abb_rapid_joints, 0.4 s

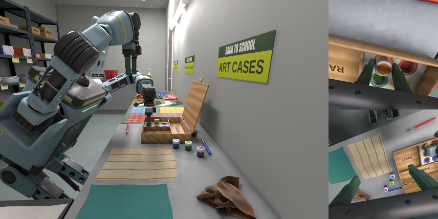R joints 169 18 -84 78 -50 115 -108, 425 -77 378, 0 0 -100, 0 100 0, 110. L joints -22 137 57 117 108 -72 69, 468 209 42, 0 1 -100, -10 100 1, 39. Torso joints 274. Base. Camera 601 -861 398, -3 97 -23, 100 3 2
T_ROB_R: MoveAbsJ [169.1,18.0,-83.6,77.7,-49.9,115.1,-108.3], vmax, fine, tool0;
T_ROB_R: g_MoveTo 110.0;
T_ROB_L: MoveAbsJ [-21.7,137.3,56.5,116.7,107.7,-71.9,69.5], vmax, fine, tool0;
T_ROB_L: g_MoveTo 38.9;
Set_torso [274.3];
Set_base [0.0,0.0,0.0];

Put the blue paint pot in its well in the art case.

T_ROB_R: MoveAbsJ [169.1,18.0,-83.6,77.8,-49.9,115.1,-108.3], vmax, fine, tool0;
T_ROB_L: MoveAbsJ [-21.0,137.2,56.8,116.6,108.4,-72.5,69.2], vmax, fine, tool0;
T_ROB_L: g_MoveTo 45.7;
